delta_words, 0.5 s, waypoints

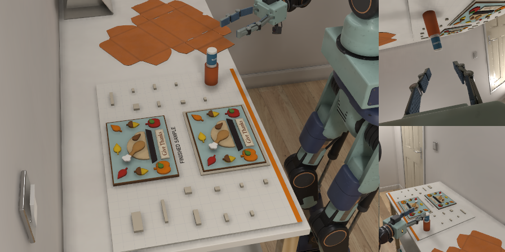R 133 836 1416, -81 8 -58, 59 0 -81, 70. Base. Camera 1018, 0 66 75, 100 1 0

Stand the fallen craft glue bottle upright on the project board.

done
